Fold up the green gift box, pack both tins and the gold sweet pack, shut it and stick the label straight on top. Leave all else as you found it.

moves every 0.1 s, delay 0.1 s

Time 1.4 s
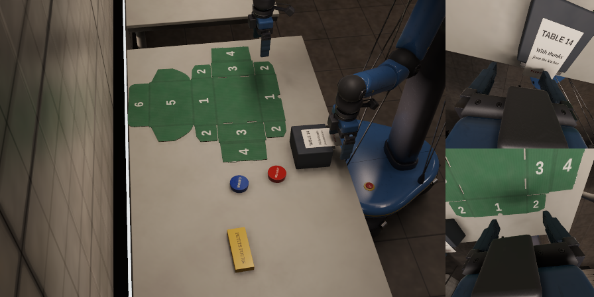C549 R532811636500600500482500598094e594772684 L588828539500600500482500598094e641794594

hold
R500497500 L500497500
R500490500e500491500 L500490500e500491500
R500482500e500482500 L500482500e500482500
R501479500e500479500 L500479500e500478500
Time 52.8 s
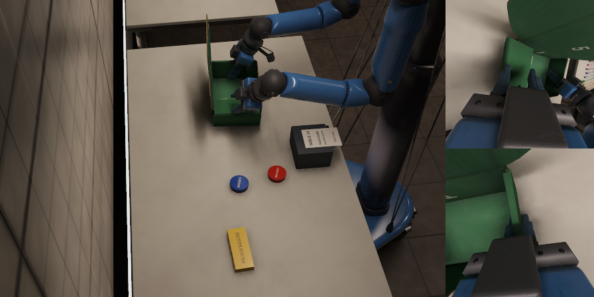C549 R507847640459591502497496600015e605792668 L509826582454581537498457590039e614792561

L501523506483500496500
L501529504485500496500
L501535503488501496500
L501542503491501496500
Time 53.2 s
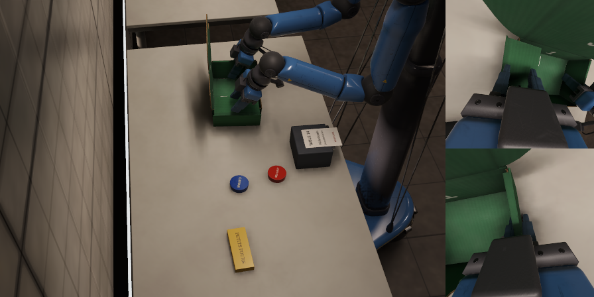C549 R507847640459591502497496600015e605792667 L509828584454588513497484599040e612792562

R496502499500500499500 L496502499500500499500
L495503498503500499500
hold
hold
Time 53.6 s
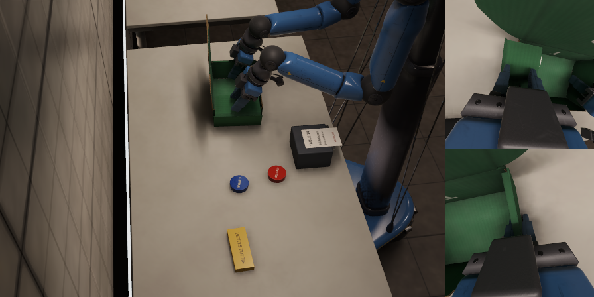C549 R507847640460592501497497600015e605792667 L508828584453588508498490599040e612792562

hold
L500503499502500499500
L501501493506500497500
L501498486512500496500
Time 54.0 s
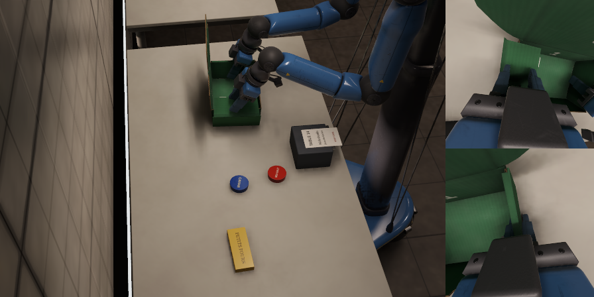C549 R507847640460592501497497600014e605792667 L508828583454588510498487599040e612792562

L502496477518500496500
L502496470522501498500
L502498467523501500500
L501501467523500500500
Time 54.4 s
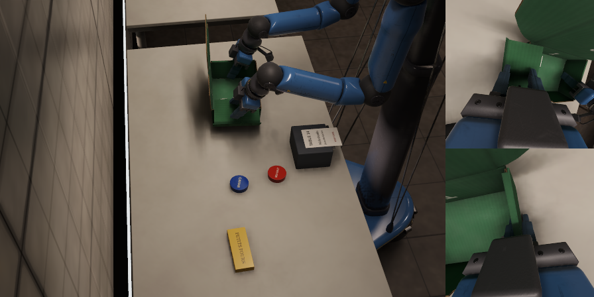C549 R507847640460592501497497600014e605792667 L509827573458584535497460592040e611792560

L501508472523500501500
L502515478523500501500
L502518485519499501500
L501516491513499501500
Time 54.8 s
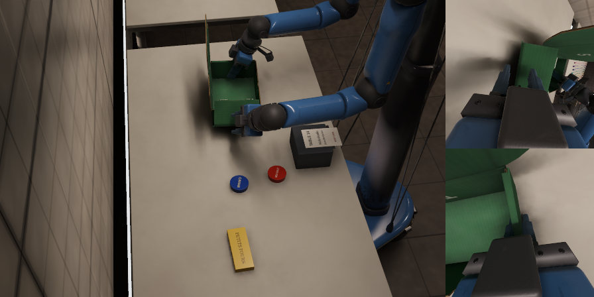C549 R507847640460592501497497600014e605792667 L510831561457566562498431572040e608791557

L501510496506500500500
hold
L500500500500500500500
hold
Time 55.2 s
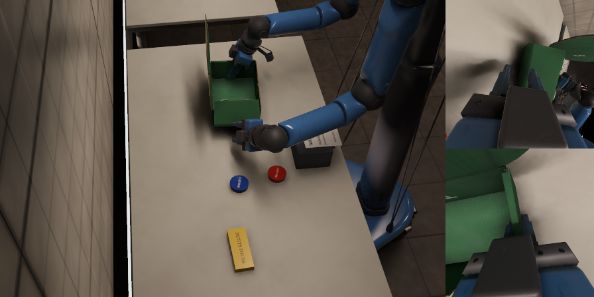C549 R507847640460592501497497600014e605792667 L510834559456560567498425566040e607791556

hold
L499501505
L499501511
L500501517
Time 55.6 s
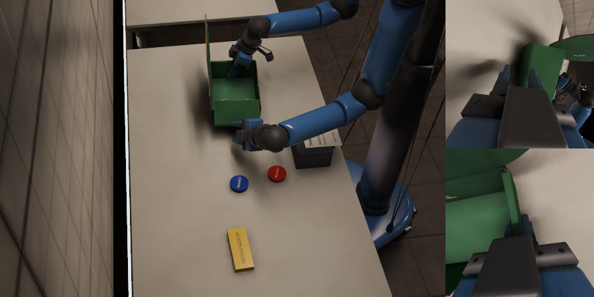C549 R507847640460592501497497600014e605792667 L510835561456560567498425566040e607791557

L499501520
L499501522500499499500
L499501521
L499499515499500500500
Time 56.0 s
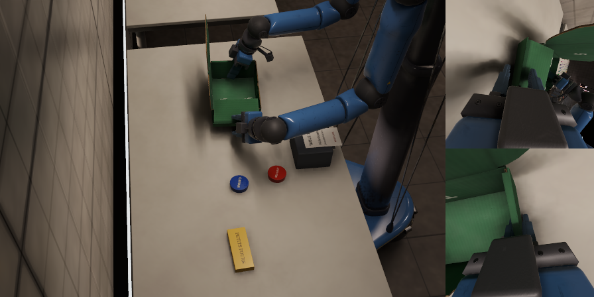C549 R507847640460592501497497600014e605792667 L510834569456560567497425566041e610792559

L500498510498500500500
L499496511496500500500
L498493512493500500500
L499492513491500499500
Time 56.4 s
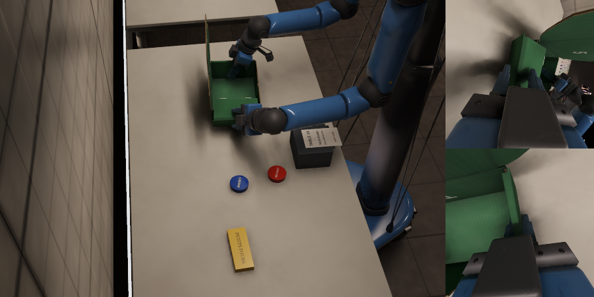C549 R507847640460592501497497600014e605792667 L510833575456563564497428569040e612792560

L499494514489500499500
L499497515486500499500
L499499515483500499500
L499500512482500500500
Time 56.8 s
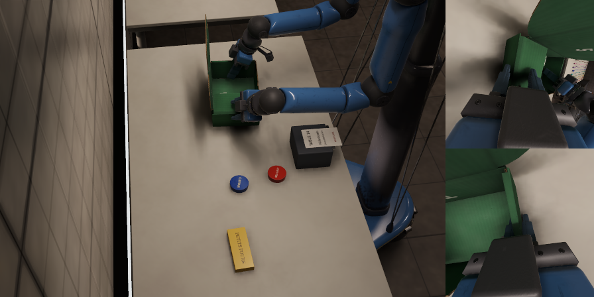C549 R507847640460592501497497600014e605792667 L509830581457575550496443582041e614792561

L499502508482501500500
L499506504481500499500
L499509502481500499500
L500514501484500499500
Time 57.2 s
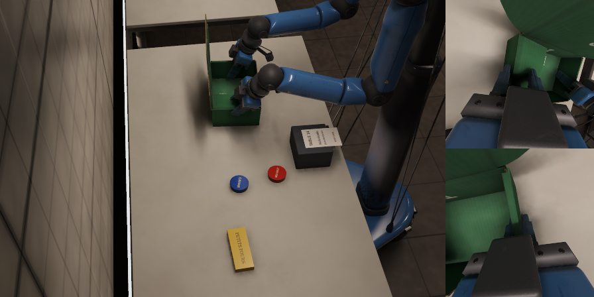C549 R507847640460592501497497600014e605792667 L509832584457586526496469595040e613792561

L500519500486500499500
L500522500488500499500
L500521500491500499500
L499518500494500500500
